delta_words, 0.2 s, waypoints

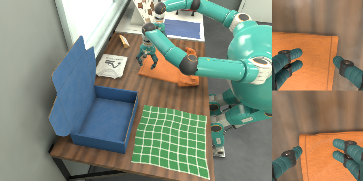R 153 764 1210, 1 100 0, 96 -1 -29, 52, tips 0 -35 146, 12 34 147, -12 34 147. L 74 762 951, 1 100 0, -95 1 30, 52, tips 0 35 145, 12 -34 146, -12 -34 147. Base. Camera 825, 1 72 70, 100 -1 0

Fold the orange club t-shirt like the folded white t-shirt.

R left 3 down 2 away 1 tipaway 0 open 1t500500500i500500500m500500500 L left 5 down 2 away 2 tipleft 1 open 1t500500500i500500500m500500500 B500500500
